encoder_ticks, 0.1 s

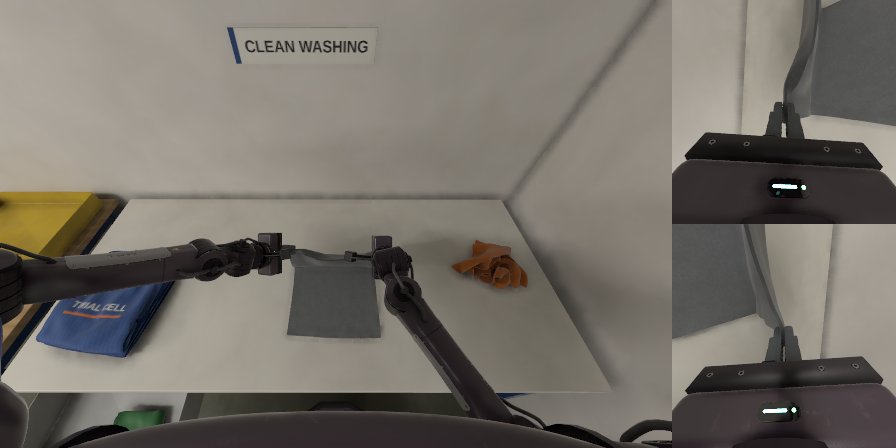R joints 2 11 -28 98 18 -59 -77, 560 -120 998, 65 0 -76, 76 0 65, 3. L joints 70 50 -113 95 -5 -15 19, 570 138 998, 58 -42 -69, -77 0 -64, 5. Torso joints 938. Base. Head 0 50. Camera 133 1 1645, 64 0 -77, 0 -100 0
2072,2173,1726,3168,2254,1382,1175,3,2849,2622,767,3131,1990,1877,2268,5,938,0,0,2048,2047,2617

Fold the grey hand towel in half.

2027,2196,1703,3187,2280,1413,1183,5,2813,2636,753,3153,2039,1857,2238,7,938,0,0,2048,2047,2617
